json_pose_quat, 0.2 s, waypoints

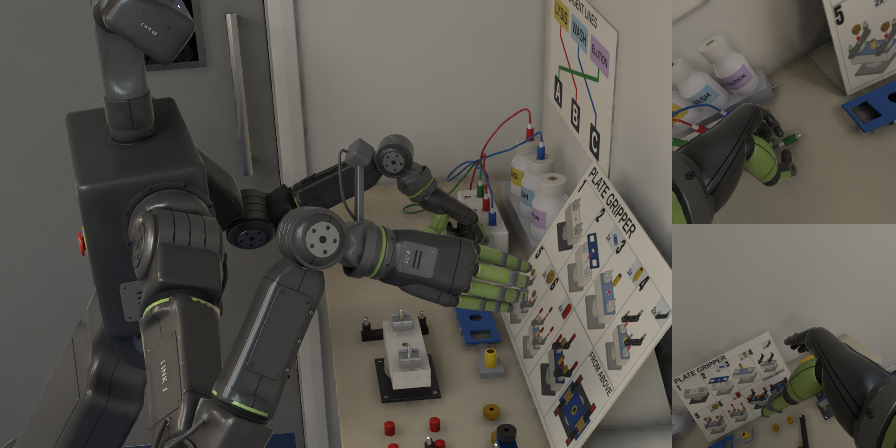R 370 -393 345, 67 51 -54, 63 -77 5, 96, tips 15 -12 123, 21 106 124, 4 106 125, -13 107 122, -28 104 102. L 563 146 22, -8 -24 -97, -98 20 3, 11, tips 17 -28 106, 17 -66 108, 6 -43 75, -10 -40 66, -21 -39 60. Base. Camera -58 -1398 967, 22 86 -46, 96 -28 -6
{"right": {"position": [0.370, -0.393, 0.345], "rotation": [0.141, -0.822, -0.307, -0.459], "gripper": 0.096, "thumb": [0.015, -0.012, 0.123], "index": [0.021, 0.106, 0.124], "middle": [0.004, 0.106, 0.125], "ring": [-0.013, 0.107, 0.122], "little": [-0.028, 0.104, 0.102]}, "left": {"position": [0.563, 0.146, 0.022], "rotation": [0.106, 0.631, -0.766, 0.067], "gripper": 0.011, "thumb": [0.017, -0.028, 0.106], "index": [0.017, -0.066, 0.108], "middle": [0.006, -0.043, 0.075], "ring": [-0.010, -0.040, 0.066], "little": [-0.021, -0.039, 0.060]}, "base": [0.000, 0.000, 0.000]}

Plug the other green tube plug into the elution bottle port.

{"right": {"rotation": [0.141, -0.822, -0.308, -0.459]}, "left": {"position": [0.566, 0.142, 0.013], "rotation": [0.105, 0.630, -0.766, 0.066], "thumb": [0.017, -0.027, 0.107], "little": [-0.021, -0.039, 0.059]}}
